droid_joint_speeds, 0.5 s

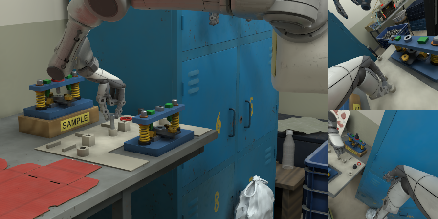R joints -30 74 70 131 -89 103 -141, 288 -456 312, -11 12 -99, 94 -31 -14, 104, tips 9 -10 133, 25 112 135, 7 113 135, -11 113 131. L joints 97 12 -127 58 -1 55 69, 587 -139 62, 0 0 -100, 61 79 0, 5, tips 16 -35 134, 17 -63 135, 7 -47 76, -11 -43 68. Torso joints 707. Camera 89 1317 466, 22 -94 -25, -97 -23 -1

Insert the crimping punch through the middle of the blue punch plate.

[0.00, 0.00, 0.00, 0.00, 0.00, 0.00, 0.00, 0.00, 0.000, 0.000, 0.000, 0.000, 0.000, 0.000, 0.000, 0.000, 0.000, 0.000, 0.000, 0.000, 0.19, 0.16, 0.07, 0.30, -0.03, -0.08, 0.12, 1.00, 0.000, 0.000, 0.000, 0.000, 0.000, 0.000, 0.000, 0.000, -0.008, 0.000, -0.003, -0.010, 0.000]
